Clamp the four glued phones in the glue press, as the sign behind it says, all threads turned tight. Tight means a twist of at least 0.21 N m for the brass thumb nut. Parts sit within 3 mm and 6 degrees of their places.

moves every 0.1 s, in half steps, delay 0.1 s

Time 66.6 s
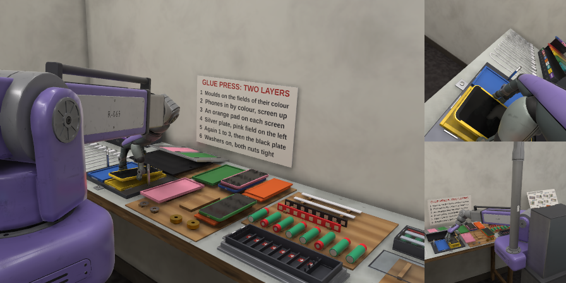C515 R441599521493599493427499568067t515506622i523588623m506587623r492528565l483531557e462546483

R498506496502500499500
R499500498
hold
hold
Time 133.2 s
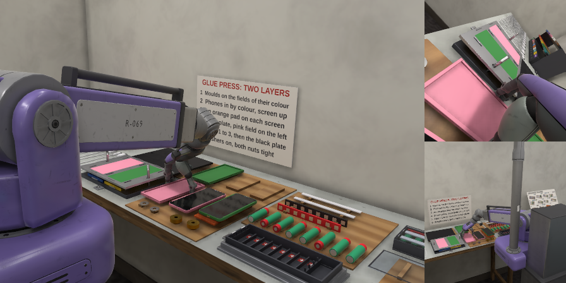C515 R478604509513598513429500570080t515498622i524593622m507593623r491531577l482532569e483549464

Rr500499496l502500496
R499490498t502526499r500499496l501500496
R499476498r500499496l501499496
R501472497r500499496l501499496
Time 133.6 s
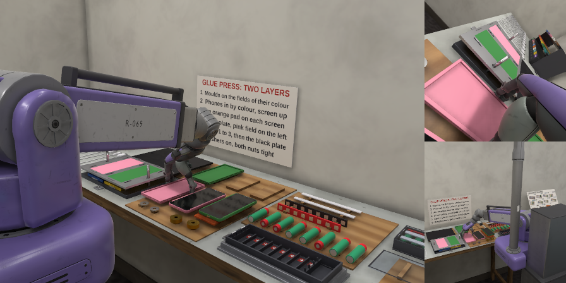C515 R478604509513598513429500570079t514499622i524592622m506593623r491530573l483531563e483549464

R501482497r500499496l501500497
Rr500499496l500500498
Rr500500496l500501498
Rt503526499r500500496
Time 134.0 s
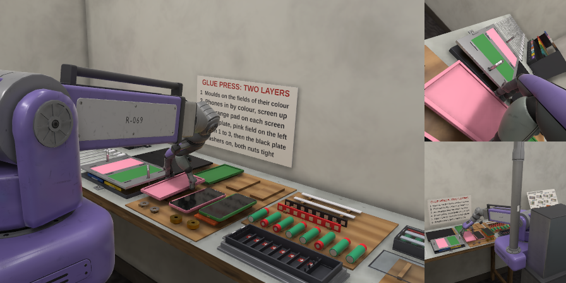C515 R478601509513598513429500570079t515499622i524592622m506593623r492528568l483530559e482546464

R502490499
R502452499r500500497
R498414501
R479406512
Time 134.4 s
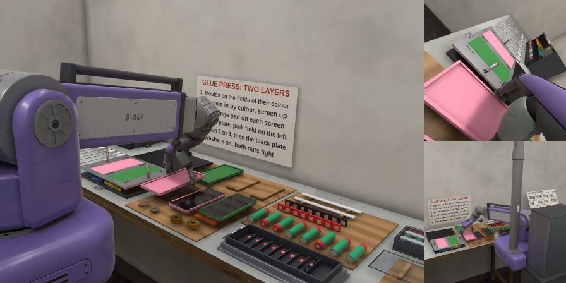C515 R478595509513598513429500570079t516499622i524592622m506593623r492529565l483531557e483543464

R456424529
R434460548498498501500
R420494559497498503500t501526499r500500498
R411512565497498503500
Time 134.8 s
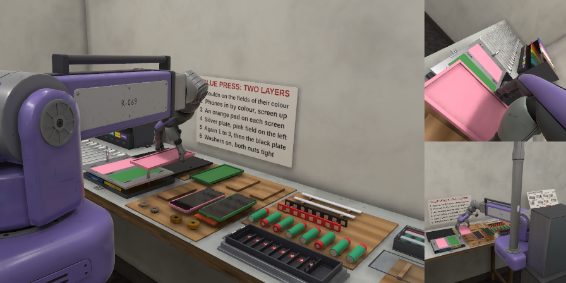C515 R468583517513598512428501570079t516499622i524592622m506593623r492529565l483531557e476531469

R411514565
R409514566499498503500
R409514566
R411516565499498503500
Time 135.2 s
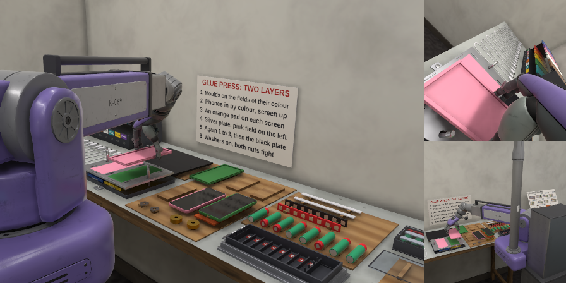C515 R450586530512599510428502569079t516499622i524592622m506593623r492529565l483531557e463533482

R415520564500498504500
R430538553500500504500
R449554537499500503500
R473542517
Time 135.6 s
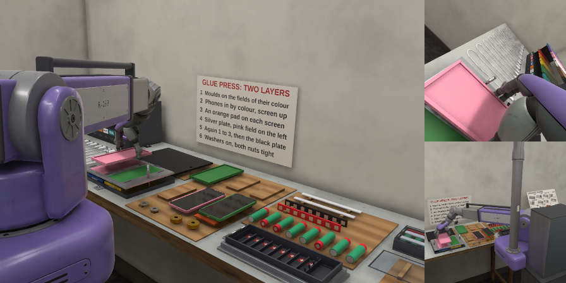C515 R434592542510599509427501569079t516499622i524592622m506593623r492529565l483531557e450538495

Rt500526499i498484501m501491499
R499500498
hold
hold
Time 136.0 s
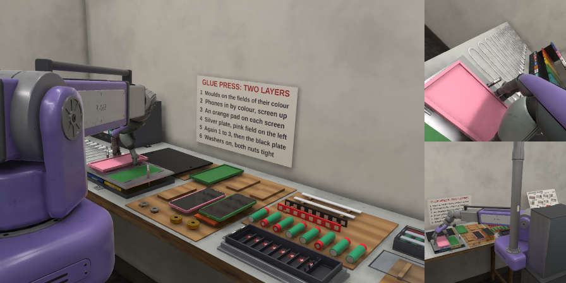C515 R432596544510599509427501568079t514499622i524592622m507593623r492529565l483531557e447542498

R502502499503498501500
R504506498
hold
R501500497
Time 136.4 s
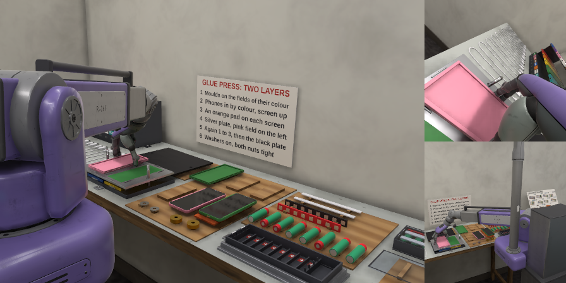C515 R432597544509599510426500568079t514499622i524592622m507593623r492529565l483531557e448543498

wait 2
Rt501513500i499492501m500495500r500500499
Rt499500500i500499500m500499500r500499500l499500500
Rt500499500i500501500m500501500r499500500l500500499
Rt500499500r500501500l501500500
Rt500499500i500501500m500501500r500501500l501500500
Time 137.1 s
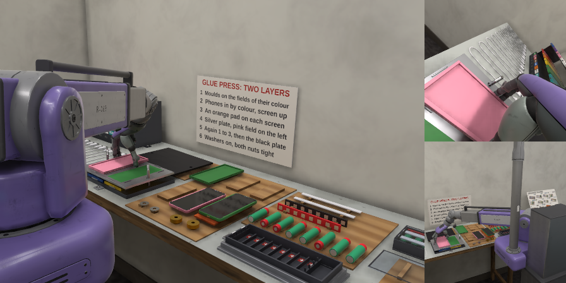C515 R432597544509599510426500568082t514497622i524594622m507594623r492528565l482531557e448544498

Rt500499500m500501500
Rt500495500i500504499m500505500l500500501
Ri500504499r500500505l500500506
R497498499498500501500t501497500i500505499r500499506l500500505
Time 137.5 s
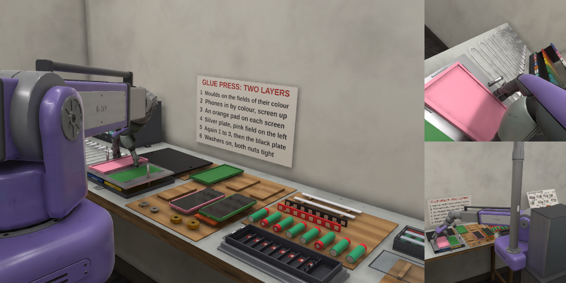C515 R432597544509599510426500568086t514495622i524596621m507596623r492529565l483531556e448543498

R493498499497500503500t501501500i500502499r499502508l500501509
R491498500494500507500t501502500r499502506l500500504
R491498500494500507500t500503500i500499500m499500500r499502505l500500506
R494498501495500504500r500501503l500500504
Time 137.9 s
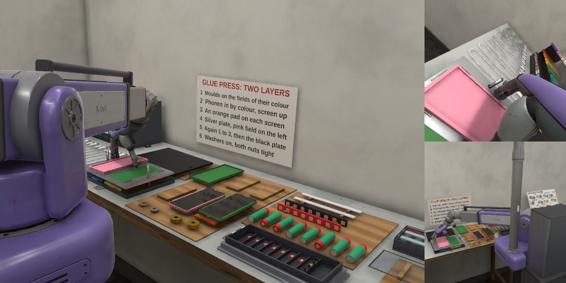C515 R431597544507599508426500568092t515493622i524600620m507599623r491530574l483531565e448544499

Rr500501502l500500504
Rl500501502
Rt500501500l500501502
hold
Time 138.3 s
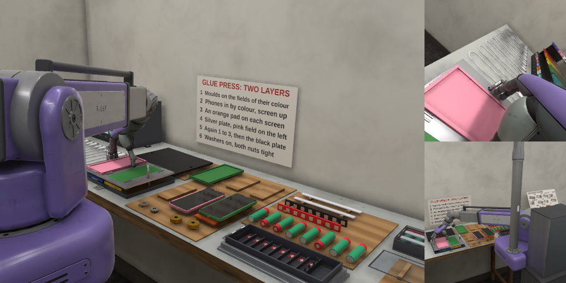C515 R430597544505600505426500568089t515495622i524599620m506599623r491532578l482532569e448544500

Rl500501502
hold
Rt500501500
hold
hold
hold
hold
hold
Rt500501500
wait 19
Rt500502500
hold
hold
hold
hold
Rt499501500
hold
hold
hold
hold
hold
Rt500500501
hold
Rt500501500
R501496497t500503500i500498501m500498500
R515484493t500502499i500500501m501500500
R535466490499500503500t500502500
R566468485t501500500m500501500
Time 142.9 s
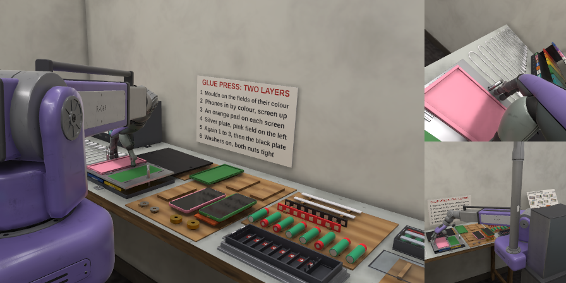C515 R431596544505600506426500568087t515497622i524598621m506598623r491532578l482532570e449543500

R596484484t500499500
R611500484496500502500
R618506483
R616506484496502502500
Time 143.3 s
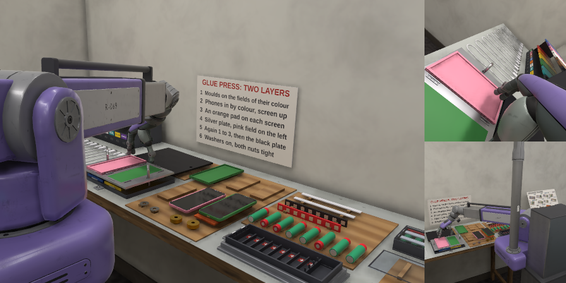C515 R448593541504600504426500568088t515497622i524599621m506599623r491532578l482532570e463540498

R616504484
R615504482496500502500
R615504482
R616504484498500501500
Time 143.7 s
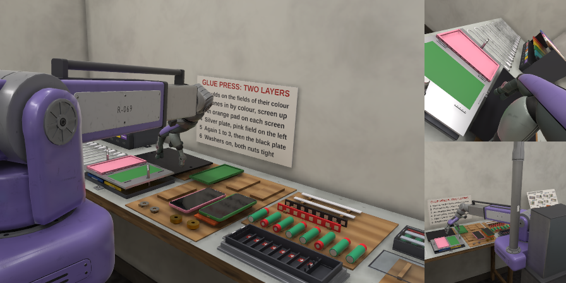C515 R471594538502600502427500568088t515496622i524599621m506599623r491532578l482532570e484541497

R614504485498502501500
R602518483
R585536485498500501500
R555534490498500501500
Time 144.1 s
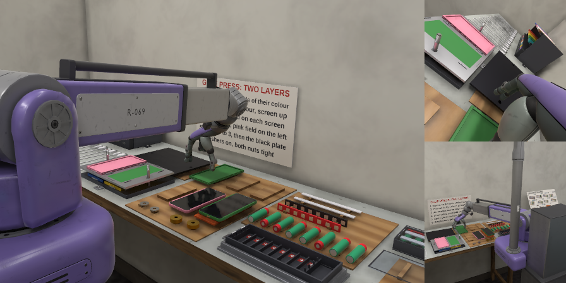C515 R493596535501600501427499568088t515496622i524599621m506599623r491532578l482532570e504543496

R522518496
hold
hold
hold
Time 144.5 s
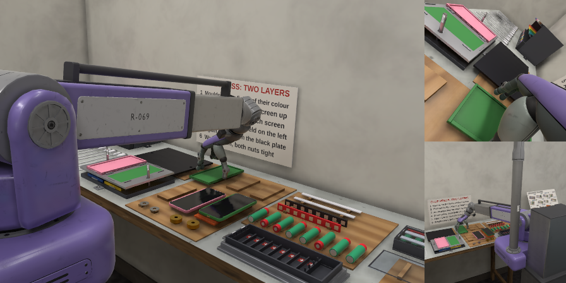C515 R501601534500600500427500568088t515496622i524599621m506599623r491532578l482532570e510548496

hold
hold
R500496496
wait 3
R499510498
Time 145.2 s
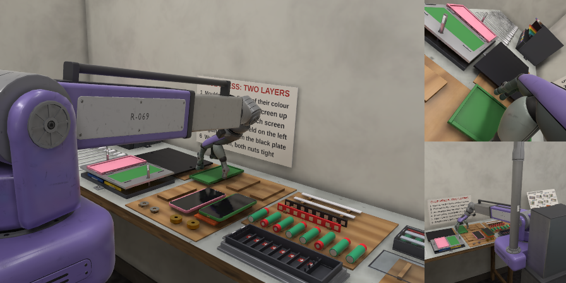C515 R500601534500600500427500568088t515496622i524599621m506599623r491532578l482532570e510547496

R499520498
R499518498
hold
hold
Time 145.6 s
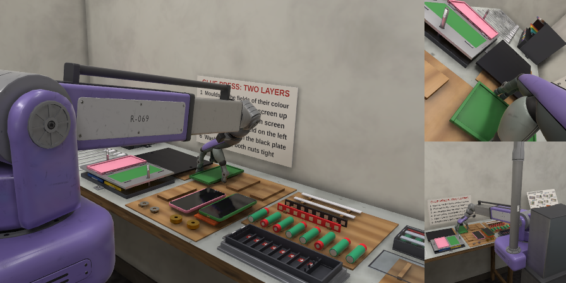C515 R500604534500600500427500568088t515496622i524599621m506599623r491532578l482532570e510550496

hold
Rt500503500i500497501m500496500
Rt500505500i500495501m500494500
Rt500505500m500494500
Rt499500500i500501500m500499500
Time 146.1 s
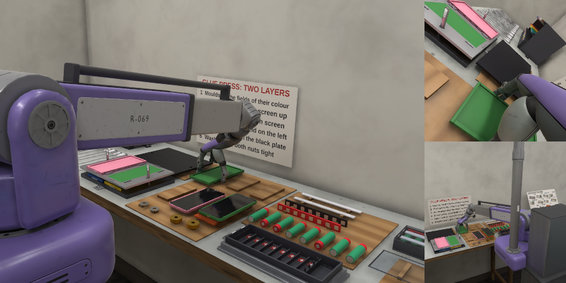C515 R500604534500600500427500568082t515499622i524596621m506596623r491532578l482532570e510550496

Rt500509501i500498501m500496501r500499498l500500499
Rt501518500i499493501m500491500r500499496l501499497
Rt501525499i499489502m500487500l502499496
Rm500487500r500499496l502500496
Rt501526498i499486502m500483499r500499496l502500496
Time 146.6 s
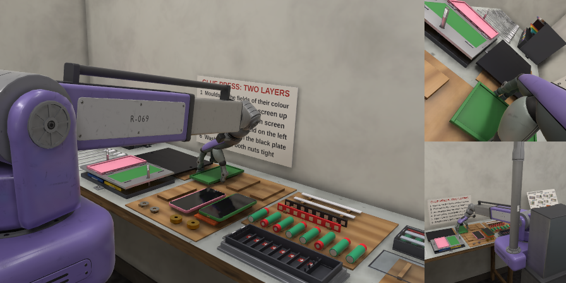C515 R500604534500600500427500568079t515501622i524595621m506595623r491531576l483531567e510550496

Rr500499496l501499496
R501490497r500499496l501499496
R501474497i500487502r500499496l500499496
R499470498t501527498r500499496
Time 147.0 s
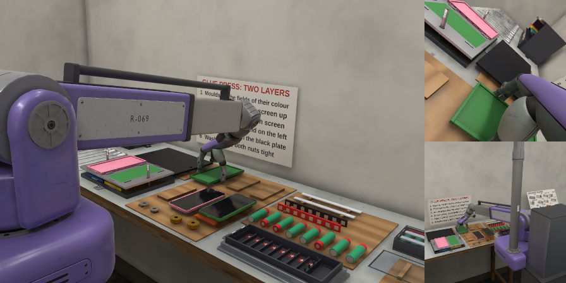C515 R500604534500600500427500568079t515501622i524595622m506594623r491530572l484530562e510550496

R499480498499500498500r500499496l500500498
Rr500500496l500501498
Rr500500496
hold
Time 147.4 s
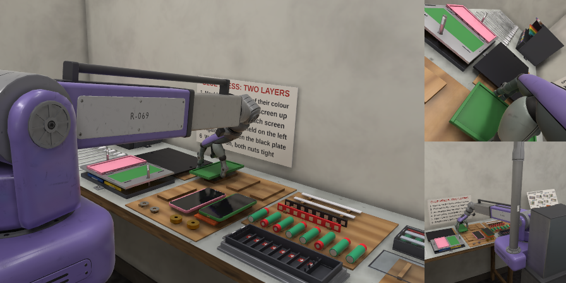C515 R500600534501600500427501568079t515501622i524595622m507594623r492529567l483530558e510546496

R497492497r500500496
R478468490
R453444484
R426444477501500502500
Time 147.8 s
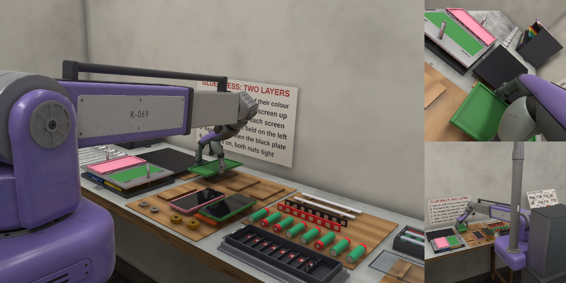C515 R497597533501600500427501568079t515501622i524595622m507594623r492529564l483531556e508545496

R407458475
R399468472
R399470472
R401470473
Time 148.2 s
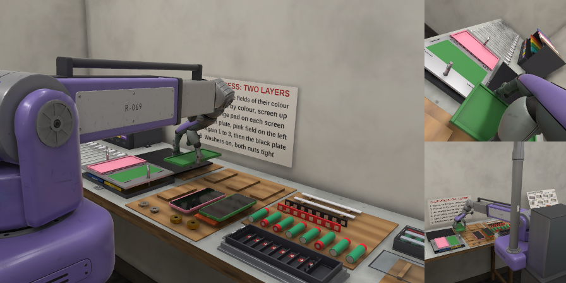C515 R479589528501600500427500568079t515501622i524595622m507594623r492529564l483531556e493537490

R399472472501500502500
R399472472
R399472472
R401472471
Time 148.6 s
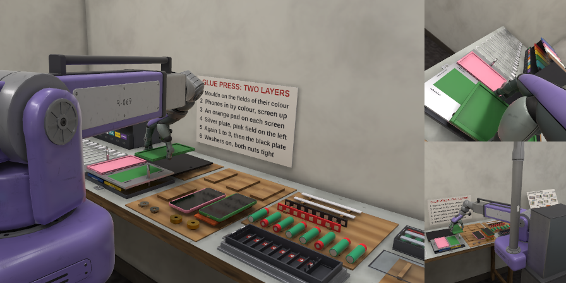C515 R458583523500600500427500568079t515501622i524595622m507594623r492529564l483531556e475533484

R405480471501498502500
R429514476
R456550481
R482574484501500502500
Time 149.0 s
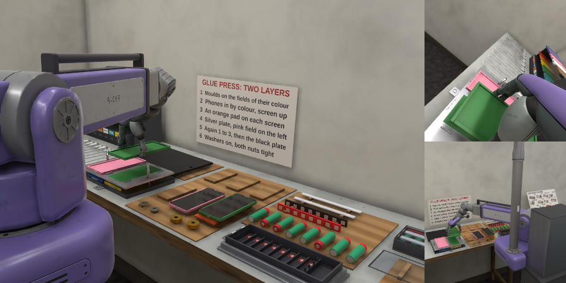C515 R442583518500600500427500568079t515501622i524595622m507594623r492529564l483531556e460531478

R499576489
R506550493
R505520496
hold
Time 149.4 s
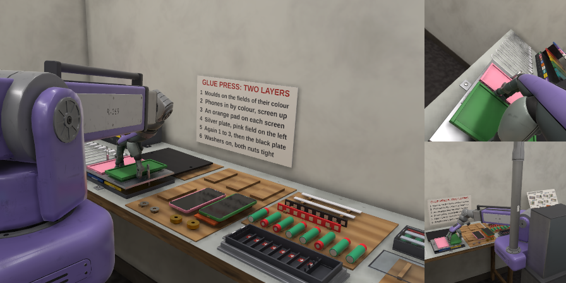C515 R441596517499600501427499568079t515501622i524595622m507594623r492529564l483531556e458542476

hold
R501502497
R501506497
hold
R501500497
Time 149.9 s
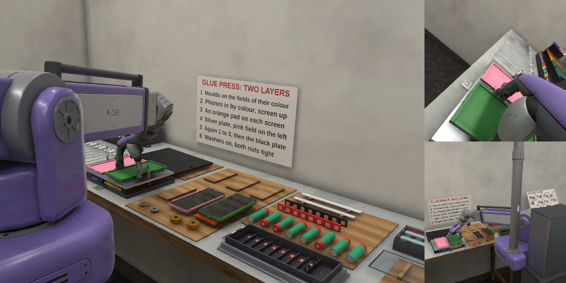C515 R441597517499600501427499568079t515501622i524595622m507594623r492529564l483531556e458543476

hold
hold
hold
Rt501520499i499491501m499488499r500500499
Rt500507500i500497501m500496500l501500500
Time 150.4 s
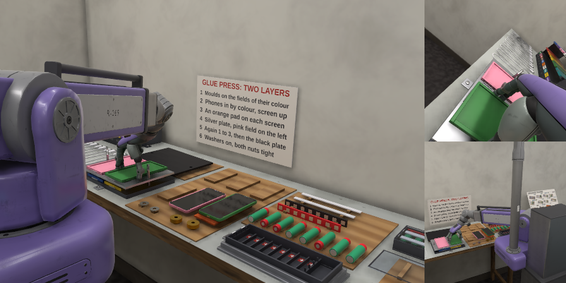C515 R441597516499600501427499568079t515501622i524595622m507594623r492529564l483531556e458543475

Rt500499500i500501500m500501500r499500500l500500499
Rr499500500l500500501
Rt500499500r500500499l500500501
Rt500499500i500501500m500501500r501500500
Rt500497500i500503499m500503500
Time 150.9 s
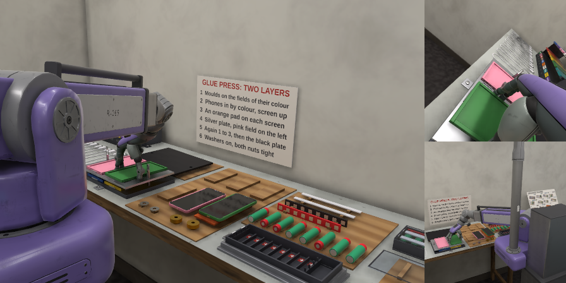C515 R441597516499600501427499568083t515499622i524597621m506596623r491529565l483531556e458543475

Rt500496500m500504500
Rt500497500i500501500m500502500r499500502l500500502
Rt500499500m500501500r499501506l500500505
R501498497503500501500l500501510
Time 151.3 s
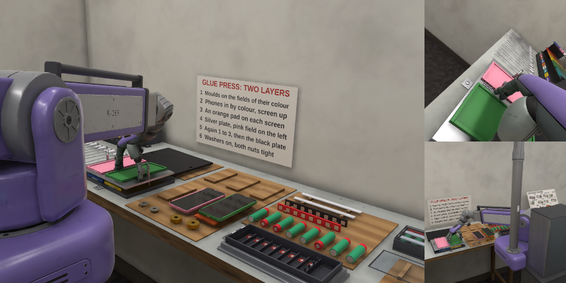C515 R441597516499600501427499568089t515495622i524599621m507600623r492529565l483531557e458543475

R503490497516500506500l500500506
R503484497527500510500r500501503l500500506
R501486497521500508500r500501503l500500505
R497494503511500504500r500501503
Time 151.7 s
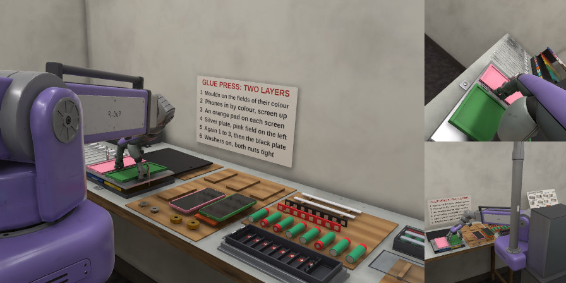C515 R441596517496599510427490568089t515495622i524599621m507600623r492530572l482531565e460544471

R495498509r500501503
R494498511r500501503l500501502
R496498511l500501502
R495498509
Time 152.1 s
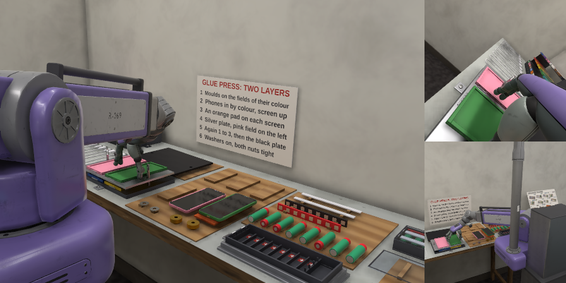C515 R440595518494599515427486567089t515495622i524599621m507600623r492531577l482531569e460545471

Rl500501501
R498498501
Rt500501500
hold
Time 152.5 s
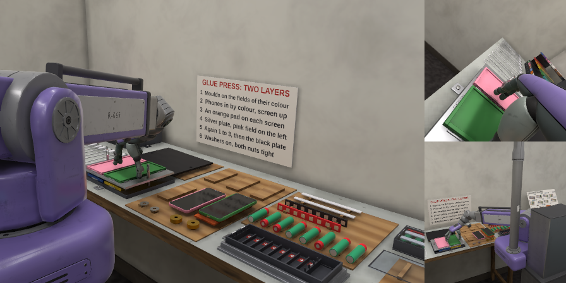C515 R439595520495599514427486567090t515495622i524599621m507600623r492532578l482532570e459545472

hold
R505466496
R511438490i500498500m500498500
R536434479499500498500i499495501m500495500
R563450469498500496500i500498501
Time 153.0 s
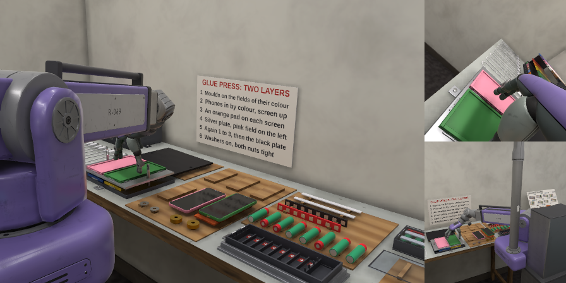C515 R440589519495599515427486567088t515495622i524598621m507599623r492532578l482532570e460540472

R585476460497500495500t500499500i500499501m500496500
R594496456497500493500t500501500i500497501m499500500
R600506454497500493500t500507501i500494501m500497500r500499498l501500500
R600510454497500493500t500501500i500499500m500499500r500499500l501500501
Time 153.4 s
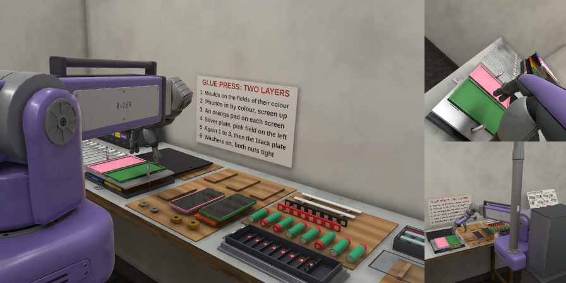C515 R455583512498599513427489567085t515495622i524595622m506594623r492532578l482532570e470534466

R599510452497500493500t500503500i500501500
R599510452497500493500t499503499l500500501
R602510453497500493500r500500499
R598512455497500493500t500505501i500496501m500496500r500500498l500500499
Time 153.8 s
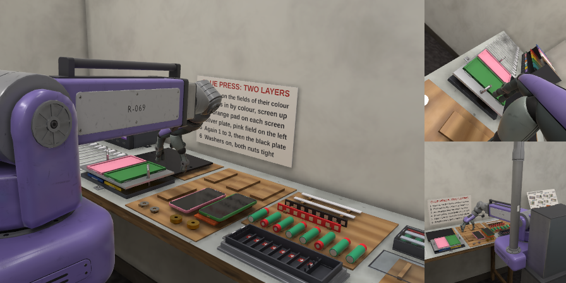C515 R475585503502599512426494567079t515500622i524593622m506593623r492531579l482532571e485535459

R591524458497500493500t500501500i500499500m500499500r500500499l500501500
R577540462497500493500m500501500
R550562475m500502500
R523572487i500501500l501500501
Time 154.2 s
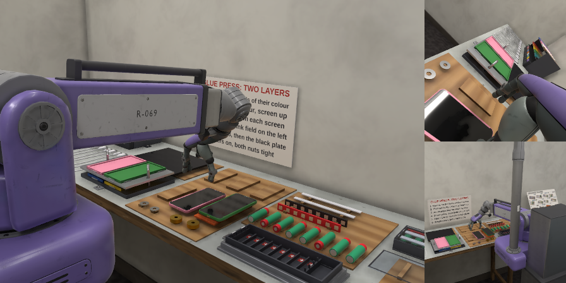C515 R493590495506599510426498567074t515503622i524592622m506592623r492531578l481533570e498538454

R505552496
R499520498
hold
hold
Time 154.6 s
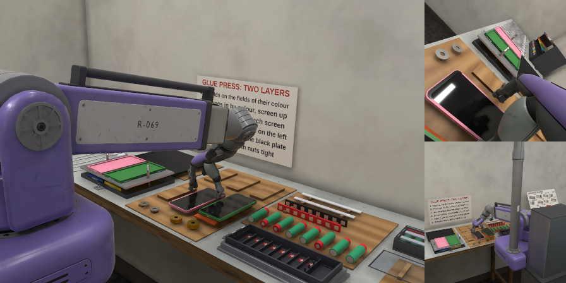C515 R496601493507599509426499567075t515502622i524592622m506593623r492531578l482532571e500546453

R502512499500502500500
R504524498
R503520497500502500500
hold
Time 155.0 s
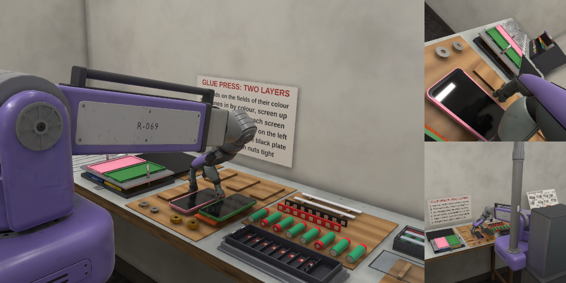C515 R496603493507599509427499568075t515502622i524592622m506593623r492531578l482532571e500548453

R499498498
hold
hold
Rt500503500i500496501m500497500
Rt500505500i500495501m500495500
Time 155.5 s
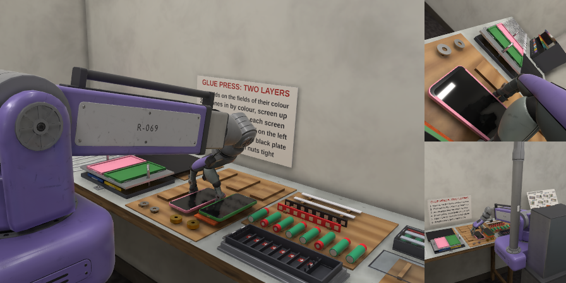C515 R496604493507599509427499568075t515502622i524592622m506593623r492531578l482532571e500549453

Ri500495501m500495500
Rt500499500i500501500m500495500
Rt500504500i500499500m500498500
Rt501516500i499494501m500494500r500499497l501499497
Rt501527497i499488501m500488498r500499496l501499496
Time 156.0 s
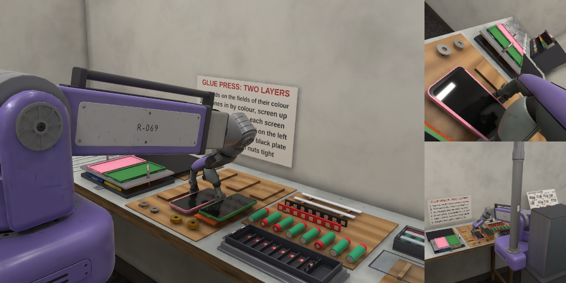C515 R496604493507599509427499568070t515504622i524590623m506589623r492531578l482532571e500549453

Rt501529496i499487501m500486498r500499496l502499496
Ri499485501m500484498r500499496l502499496
Rt502528496r500499496l502500496
R501490497r500499496l501499496
R501476497r500499496l501499496
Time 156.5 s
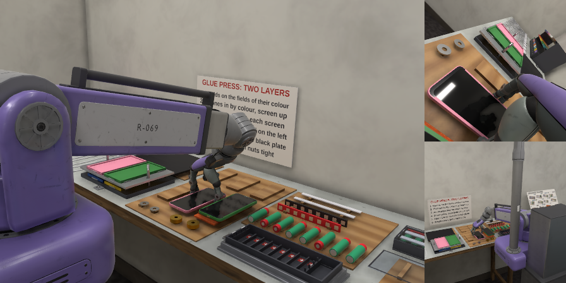C515 R496604493507599509427499568067t515507622i524588623m507588623r492530573l484531564e500549453

R499472498r500499496l500500497
R499482498t502529495r500499496
Rr500499496l500500498
R502496499
